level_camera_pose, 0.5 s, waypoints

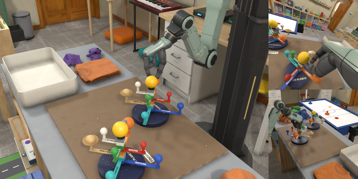R 83 589 1060, 1 97 -26, -100 0 -4, 3, tips 16 41 148, 24 71 150, 8 54 76, -13 51 67. Base. Camera 1543, 0 53 85, 100 0 0
R521647515501597474400500496003t500500500i500500500m500500500r500500500 B500500500

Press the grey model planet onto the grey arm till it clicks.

R521647515501597474400500496012t501492501i501508500m500499504r500499503
